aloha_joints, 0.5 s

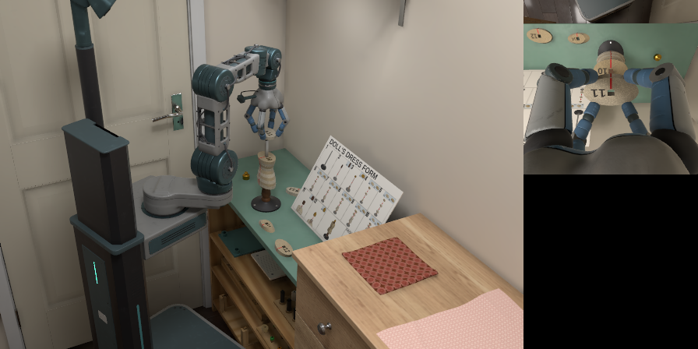R joints 51 -62 -6 105 -1 81 -14, 455 -74 303, 0 0 -100, 90 43 0, 61, tips 0 -39 157, 40 0 157, 0 41 157, -41 0 158. Torso joints 558. Base. Camera -1000 -1467 1300, 62 60 -50, 70 -71 0
[0.898, -1.083, -0.107, 1.839, -0.012, 1.408, -0.245, 0.38, 0.000, -0.039, 0.157, 0.040, 0.000, 0.157, 0.000, 0.041, 0.157, -0.041, 0.000, 0.158, 0.558, 0.000, 0.000, 0.000]

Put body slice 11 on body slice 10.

[0.906, -1.096, -0.098, 1.911, -0.008, 1.326, -0.235, 0.29, 0.000, -0.031, 0.155, 0.027, 0.000, 0.153, 0.000, 0.026, 0.153, -0.026, 0.000, 0.153, 0.558, 0.000, 0.000, 0.000]
